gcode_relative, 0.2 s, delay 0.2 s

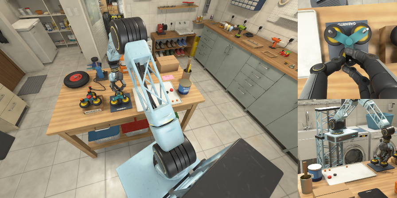R 751 -27 987, -20 11 -97, 45 89 1, 23, tips 0 -16 174, 30 -1 174, 0 30 179, -30 -5 173. Camera 5 160 1710, 54 -37 -76, -56 -83 0

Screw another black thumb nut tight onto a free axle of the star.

G91 G1 X-0.5 Y0.1 Z0.1 A0.0 B0.0 C-6.1 S7.3
M100 (thumb) 0.0 0.7 1.2
M100 (middle) 0.0 -0.9 -1.1
